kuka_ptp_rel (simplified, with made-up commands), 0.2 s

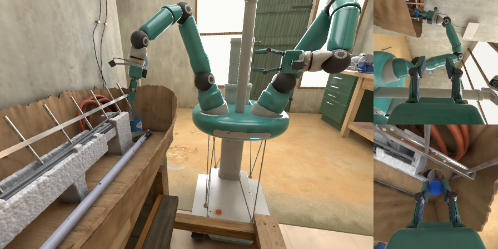R joints 38 -7 118 -30 45 38, 305 -500 946, 13 -22 -97, -87 -49 0, 30. L joints 0 12 131 68 83 -47, 314 10 1090, -23 -97 1, 3 0 100, 48. Torso joints 462. Camera 1027 -123 1117, -91 -16 -37, -17 98 -1

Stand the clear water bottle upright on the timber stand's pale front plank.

R: PTP_REL {A1 -1.47, A2 -1.62, A3 -2.56, A4 1.24, A5 4.32, A6 -1.10}
R: GRIP(15.7)
